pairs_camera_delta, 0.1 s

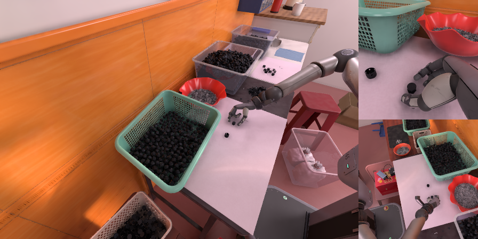R 261 10 746, -40 91 9, -82 -40 40, 19, tips 13 18 105, 13 62 106, 5 37 62, -8 34 55. Camera 556, 0 -70 -71

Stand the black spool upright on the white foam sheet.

position x=+0 y=+1 z=+1 grip=+1 thumb thumb_x=+0 thumb_y=+0 thumb_z=+1 index index_x=+0 index_y=+0 index_z=+0 middle middle_x=+0 middle_y=+0 middle_z=+0 ring ring_x=+1 ring_y=+0 ring_z=+0
